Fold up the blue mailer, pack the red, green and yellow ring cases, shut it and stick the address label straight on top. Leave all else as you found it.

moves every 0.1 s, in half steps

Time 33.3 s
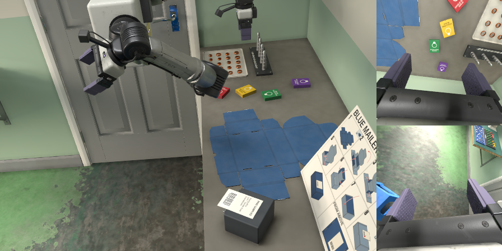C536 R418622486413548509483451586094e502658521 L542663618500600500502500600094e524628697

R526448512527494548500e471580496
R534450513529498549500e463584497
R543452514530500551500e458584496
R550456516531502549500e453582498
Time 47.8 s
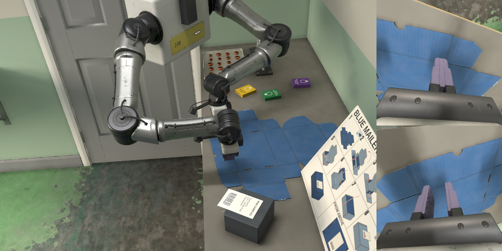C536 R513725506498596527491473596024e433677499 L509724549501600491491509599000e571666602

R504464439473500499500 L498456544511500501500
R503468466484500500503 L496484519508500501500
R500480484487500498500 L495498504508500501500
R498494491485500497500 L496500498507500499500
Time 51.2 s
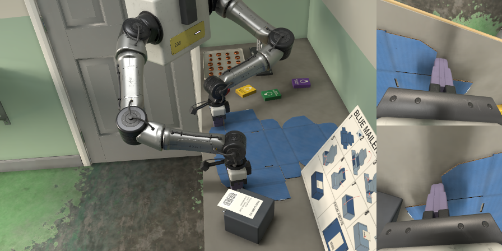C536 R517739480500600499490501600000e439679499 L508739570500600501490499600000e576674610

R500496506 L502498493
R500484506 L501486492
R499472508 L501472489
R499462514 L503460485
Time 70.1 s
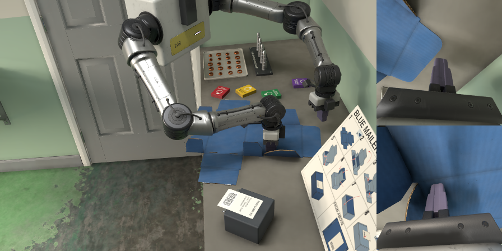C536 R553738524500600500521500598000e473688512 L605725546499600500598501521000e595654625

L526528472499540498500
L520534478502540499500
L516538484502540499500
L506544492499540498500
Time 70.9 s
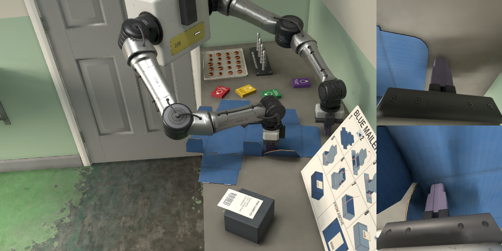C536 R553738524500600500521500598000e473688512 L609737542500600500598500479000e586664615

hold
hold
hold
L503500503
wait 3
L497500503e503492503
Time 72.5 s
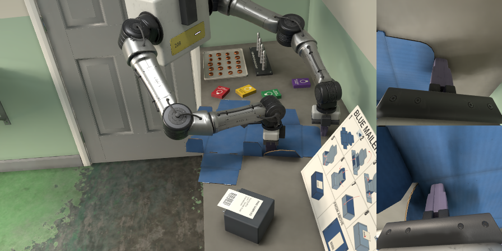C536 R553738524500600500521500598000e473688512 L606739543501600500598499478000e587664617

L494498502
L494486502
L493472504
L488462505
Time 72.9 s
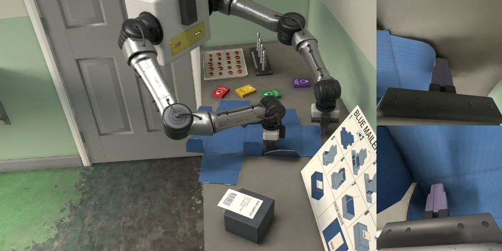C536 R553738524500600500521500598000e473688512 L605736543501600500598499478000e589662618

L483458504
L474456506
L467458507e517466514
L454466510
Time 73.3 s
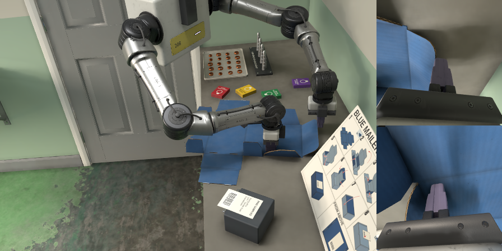C536 R553738524500600500521500598000e473688512 L602728544502600500598498478000e592656622

L444476514
L435490516
L429506515
L435520516
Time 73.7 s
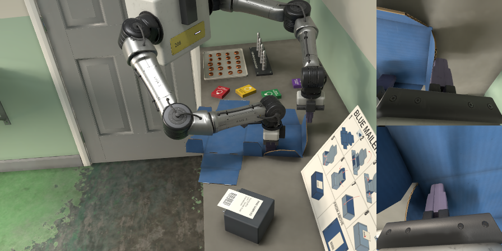C536 R553738524500600500521500598000e473688512 L591724546501600499598499478000e595653625

L442522515
L449530514e497508497
L462530511
L504500502
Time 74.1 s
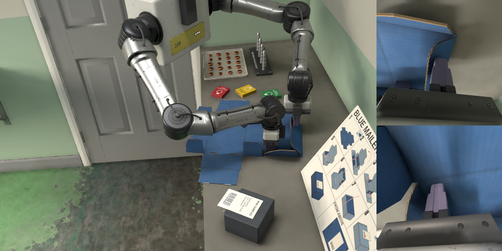C536 R553738524500600500521500598000e473688512 L581729549501600500598499478000e594655624

L548464491
L587458482
L595470480
L569470494
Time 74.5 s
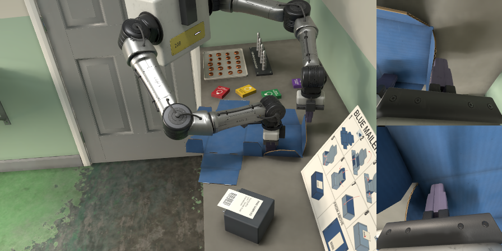C536 R553738524500600500521500598000e473688512 L594723546500600500598500478000e594653624

R500508500 L533458508
R500480500 L509456511e512468514
R500446500 L502464506
R502418499 L500478500
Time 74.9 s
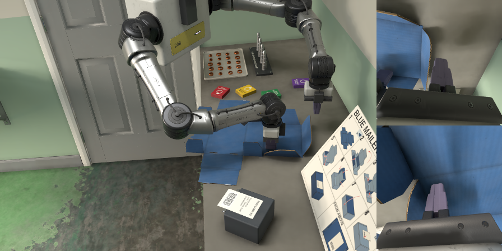C536 R553734525500600500521500598000e473686511 L599715547501600500598499478000e596648626

R499412498
R500412500
R500420503 L498502501
R501450502
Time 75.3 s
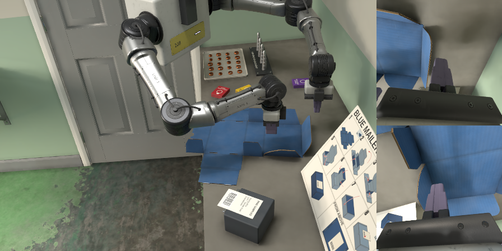C536 R553716525500600499521501598000e474679508 L599713547501600500598499478000e596647626

R500482500
L500502500
hold
hold
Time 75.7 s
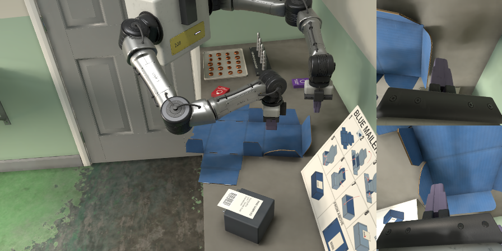C536 R553713525500600499521501598000e474678507 L599714547501600500598499478000e596647626

hold
R502500499
L499500498
hold
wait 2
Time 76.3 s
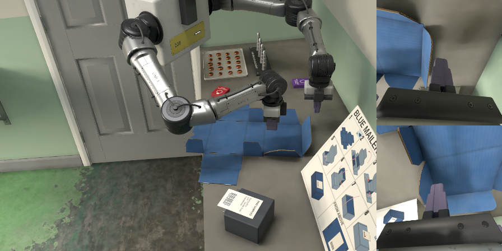C536 R553713524500600499521501598000e474678507 L598714547501600500598499478000e596647626

R500502497 L500502497
B495495501
B487488503
B476479506
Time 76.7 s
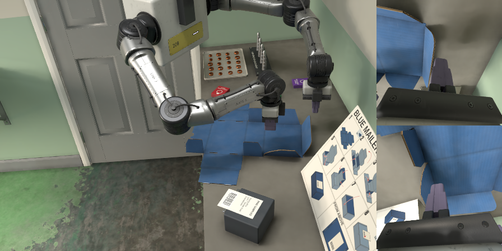C536 R551713524500600499521501598000e472678507 L596713547501600500598499478000e593647626

L491504502 B466472508
B458465509
B453461510
B449458511
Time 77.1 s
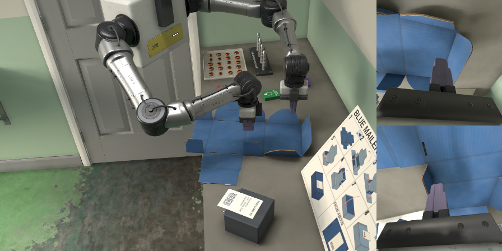C536 R530714527500600499518501598000e454678508 L574714551501600500598499481000e573647630

B448458512
B448459512
B451462511
B456466510
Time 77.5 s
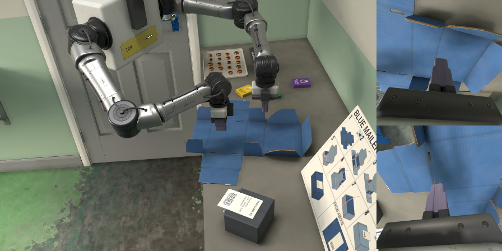C536 R506714531500600499515501599000e431678509 L550714556500600500599499484000e546647634

B464472508
B473479506
B483488504
R506498500
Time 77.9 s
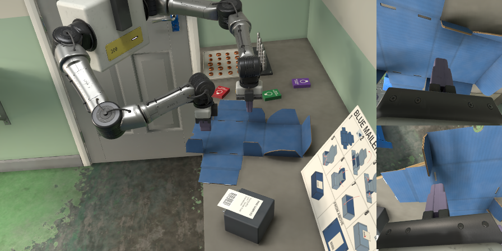C536 R495714532500600499513501599000e418678509 L538714558501600500599499486000e530647637

hold
hold
hold
hold
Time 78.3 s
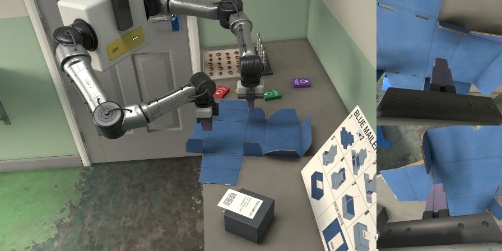C536 R496714532500600499513501599000e419678509 L540714558501600500599499486000e530647637

hold
hold
hold
hold
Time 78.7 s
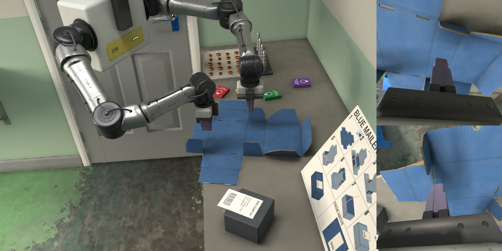C536 R496714532500600499513501599000e418678509 L539714558501600500599499486000e530647637

R503502503500500500540 L495500504500498500500
R517508514500502500540 L481502521499484498500
R535516526500504500540 L464502541499470498500
R544524536500504500540 L456504556497464500500
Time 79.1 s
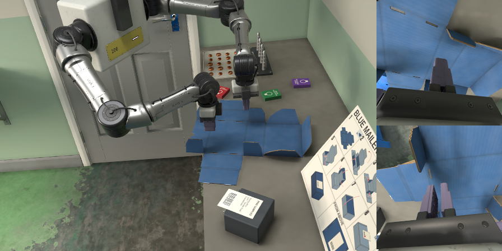C536 R501716536500600499515501599015e422679512 L534714563502600499600498500000e532647641

R543528535500504500540 L454502557497462500500
R532538525500504500540 L451504554497462500500e517488548
R521548516500504500536 L449504548499462498500
R511556509500504500500 L443504541499462498500
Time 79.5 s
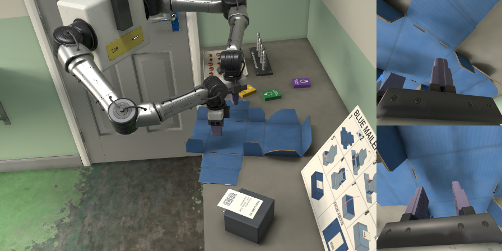C536 R507724541500600500518500598051e428682518 L524715574503600498596497526000e536645651

R504558505502504499500 L436502530497462500500
R500560500502506499500 L432502521497462500500
R499558498 L430504517497462500500
R500550500 L429504515499462498500
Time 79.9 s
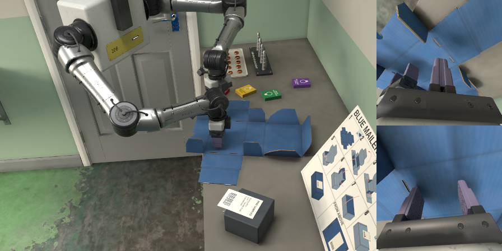C536 R507736541500600500521500598064e427687521 L510715579505600496586497551000e536646654

R500538500 L429504515499462498500e497504487
R500522500 L431504514497462500500e493506480
L432504516497462500500
L432504518497462500500
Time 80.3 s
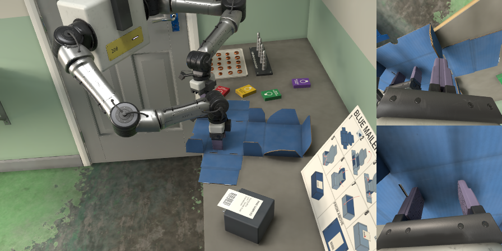C536 R507738541500600500521500598064e427688522 L496716582507600496569498572000e535647650

L430502517497462500500
L430502517499462498500
L434506514499462498500
L452526512497462500500e486526475
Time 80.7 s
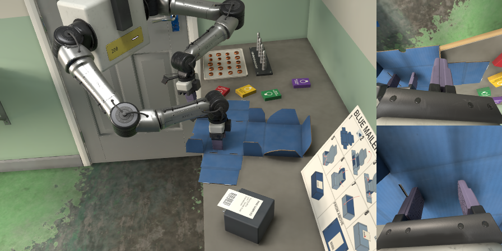C536 R507738541500600500521500598064e427688522 L482717584509600497547499588000e533652645

L472548508497462500500e487540485
L493564504499462498500e488552495
L501564502499464498500e490548501
L504542502497476500500
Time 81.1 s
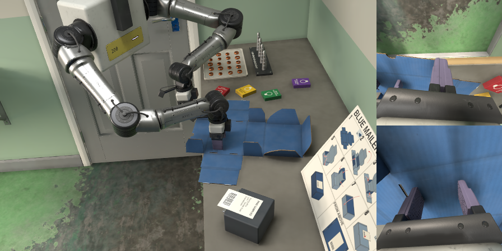C536 R507738541500600500521500598064e427688522 L480730585510599498523500597000e530661643

L504516502
hold
hold
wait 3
L501498504
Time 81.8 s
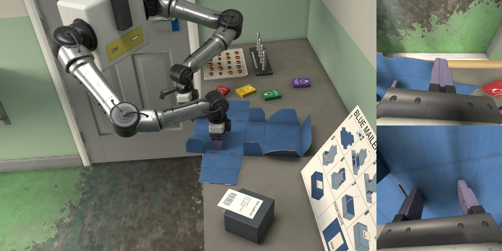C536 R507738541500600500521500598064e427688522 L480730585510599497521501598000e530662643

hold
L501500502
hold
hold
L507498499501500502500
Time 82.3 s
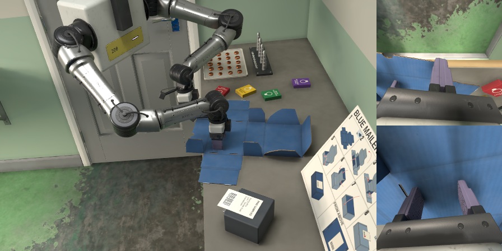C536 R507738541500600500521500598064e427688522 L480730585510599497521501598000e530662643

L517492496503500503500
L526478494503500510500
L530464493504500517500
L540458492505500522500
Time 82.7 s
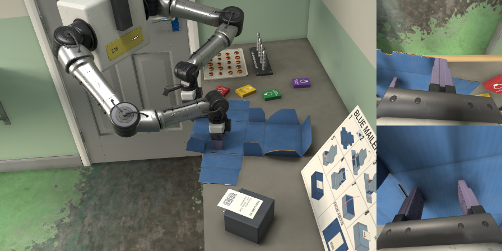C536 R507738541500600500521500598064e428688522 L484726584503600500521500598000e532660647

L552460490505500522500
L562468487505498522500
R499516498500500500500 L565478487507498523500
L566490489505500525500
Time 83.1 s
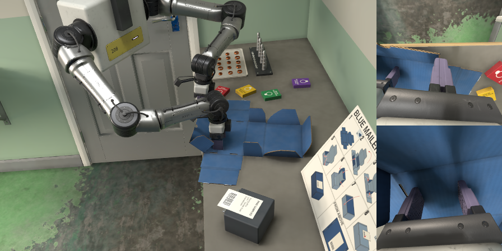C536 R507738541500600500521500598064e427688522 L494719582486599503521499598000e535656653

L566500489505500525500
L563514488506500519500
L556522489504500515500
L535520494
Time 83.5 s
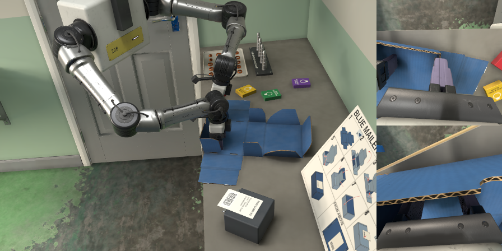C536 R507738541500600500521500598064e427688522 L507719579472596506521500598000e535658655

L508510501
L468494509498500491500e503486500
L442482515497500484526
L452474512497500487500
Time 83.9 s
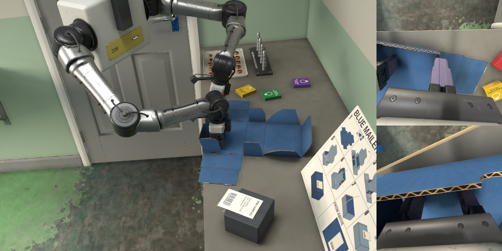C536 R507738541500600500521500598064e427688522 L503718580477597506521500598000e535656655

L491470502
L545476491501500502500
L582490483502500506500
L600504479502500506500
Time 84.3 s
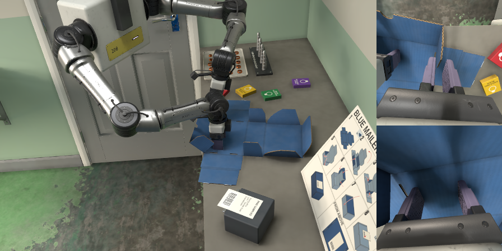C536 R507738541500600500521500598064e427688522 L509714579477597505521499598021e536654655

L601512477501500504500
L600518479501500504500e493506477
L600520479501500504500e491504471
L601518477501500504500
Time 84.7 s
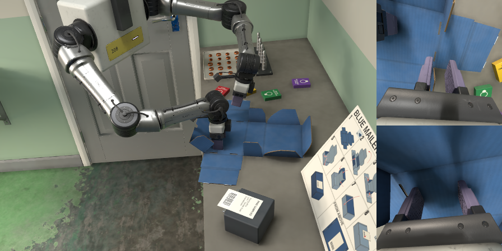C536 R507738541500600500521500598064e427689522 L530717574473596506521499598026e534655651

L601514477501500504500
L596512477501500504500
L588512478
L562524484501500502500
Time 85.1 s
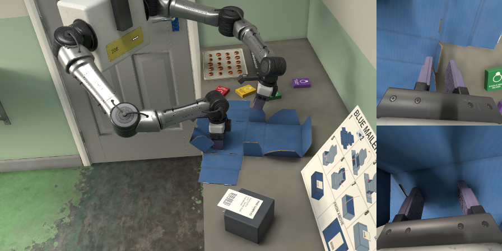C536 R507738541500600500521500598064e427689522 L550719570470595507521500598026e529658639

L529538494500500500497
L504538499
L499528498
L500514497500500500497
